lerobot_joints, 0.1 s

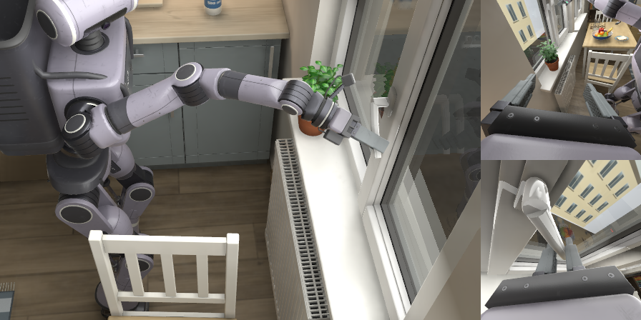R joints 113 -12 88 50 98 41 -71, 709 -464 1309, 85 -42 -33, -7 -69 72, 21. L joints 64 64 -10 84 124 -95 126, 431 355 1266, 34 -86 -37, -92 -23 -31, 94. Torso joints 381. Camera 298 -1280 2257, 9 64 -76, 99 -10 3
{"right_j1.pos": 112.9, "right_j2.pos": -11.8, "right_j3.pos": 88.2, "right_j4.pos": 50.3, "right_j5.pos": 97.5, "right_j6.pos": 40.9, "right_j7.pos": -71.4, "right_grip.pos": 22, "left_j1.pos": 63.9, "left_j2.pos": 63.6, "left_j3.pos": -10.5, "left_j4.pos": 84.4, "left_j5.pos": 124.1, "left_j6.pos": -95.1, "left_j7.pos": 125.8, "left_grip.pos": 100, "t1.pos": 380.9}

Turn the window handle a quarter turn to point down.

{"right_j1.pos": 112.9, "right_j2.pos": -11.3, "right_j3.pos": 90.6, "right_j4.pos": 46.2, "right_j5.pos": 97.0, "right_j6.pos": 46.6, "right_j7.pos": -61.9, "right_grip.pos": 0, "left_j1.pos": 64.0, "left_j2.pos": 63.6, "left_j3.pos": -10.5, "left_j4.pos": 84.3, "left_j5.pos": 124.1, "left_j6.pos": -95.2, "left_j7.pos": 125.8, "left_grip.pos": 100, "t1.pos": 380.2}
